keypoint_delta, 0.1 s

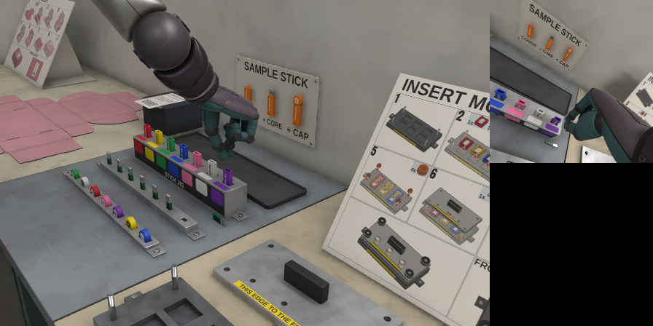R -26 324 743, 0 100 8, 83 -4 56, 0, tips 14 38 124, 17 50 125, 6 44 69, -10 41 61, -21 40 55. Base. Camera 447, 0 42 91, 100 -1 0

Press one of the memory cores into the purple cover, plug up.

R516542447458491530466492540t500493500i498513501m500500506r500500502l500499504 B500500500
